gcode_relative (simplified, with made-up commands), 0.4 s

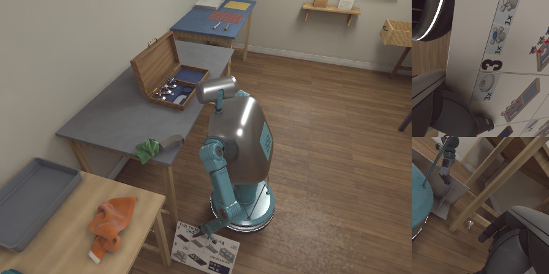R 289 -190 377, 9 24 -97, 33 91 26, 40, tips 15 9 125, 15 84 125, 7 44 74. L 239 367 221, 60 42 -68, -5 87 49, 0, tips 15 -38 124, 21 -49 125, 5 -51 124. Base. Camera -44 1045 1824, 22 -69 -69, -95 -32 1

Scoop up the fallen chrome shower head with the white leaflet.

T1 G91 G1 X0.0 Y0.0 Z0.0 A0.0 B0.0 C0.0 S39.5
T2 G91 G1 X-18.0 Y-2.7 Z0.1
T2 M100 (thumb) 1.2 0.1 -0.5
T2 M100 (middle) -0.2 1.2 -1.0
M100 (base) 18.6 3.5 -0.1
